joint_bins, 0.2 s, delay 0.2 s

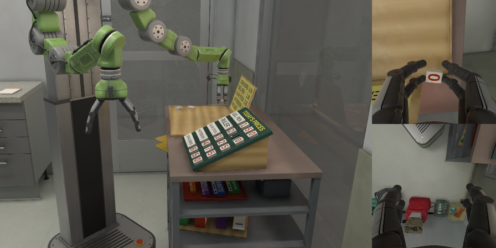R joints 4 -16 76 53 120 148 63, 494 -228 210, 0 0 -100, 61 80 0, 126, tips 18 -74 147, 18 74 147, -18 74 147, -18 -74 147. L joints 81 31 21 32 148 102 18, 165 733 56, -1 0 -100, -64 77 0, 30, tips 18 23 147, 18 -23 147, -18 -24 147, -18 24 147. Torso joints 847. Base. Camera 1356 -819 565, -65 69 -32, 73 69 1

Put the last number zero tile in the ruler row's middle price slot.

128 128 128 128 128 128 128 255 128 128 128 128 128 128 128 128 128 128 128 128 120 99 163 135 121 144 123 61 128 128 128 128 128 128 128 128 128 128 127 127 128 128 128 128
